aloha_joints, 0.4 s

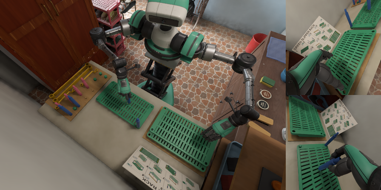R joints 95 38 -80 108 75 -66 28, 494 3 1013, 0 0 -100, 71 70 0, 15, tips 15 31 124, 24 60 126, 6 60 125, -10 43 56, -22 42 51. L joints 73 102 -62 89 121 -67 -46, 418 541 1015, 0 0 -100, -87 50 0, 96, tips 15 12 123, 21 -106 124, 4 -106 125, -13 -107 122, -28 -104 102. Torso joints 241. Base. Camera 796 309 1820, -39 -25 -89, -55 84 1
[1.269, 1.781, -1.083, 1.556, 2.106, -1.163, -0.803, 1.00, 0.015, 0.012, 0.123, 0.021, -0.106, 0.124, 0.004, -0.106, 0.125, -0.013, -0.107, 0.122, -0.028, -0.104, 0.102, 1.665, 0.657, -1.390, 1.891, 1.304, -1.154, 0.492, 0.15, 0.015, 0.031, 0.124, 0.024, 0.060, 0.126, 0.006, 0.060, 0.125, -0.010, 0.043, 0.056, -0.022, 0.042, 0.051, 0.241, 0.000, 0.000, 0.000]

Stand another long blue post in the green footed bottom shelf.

[1.268, 1.781, -1.085, 1.556, 2.108, -1.161, -0.805, 1.00, 0.015, 0.012, 0.123, 0.021, -0.106, 0.124, 0.004, -0.106, 0.125, -0.013, -0.107, 0.122, -0.028, -0.104, 0.102, 1.701, 0.337, -1.433, 1.842, 1.174, -1.223, 0.775, 0.00, 0.018, 0.050, 0.118, 0.021, 0.048, 0.121, 0.006, 0.052, 0.122, -0.010, 0.042, 0.056, -0.021, 0.041, 0.051, 0.241, 0.000, 0.000, 0.000]
